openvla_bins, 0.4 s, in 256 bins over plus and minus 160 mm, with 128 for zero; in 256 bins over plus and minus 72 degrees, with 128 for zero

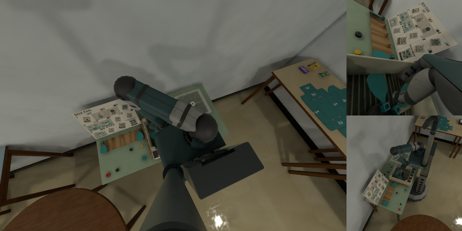R -149 112 942, 0 33 94, -91 -39 14, 20, tips 15 22 124, 15 72 125, 7 43 74. Base. Camera 1791, 0 -36 -93

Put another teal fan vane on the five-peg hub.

81 121 118 142 120 105 22 128 133 127 129 122 127 128 128 127 128 128 128
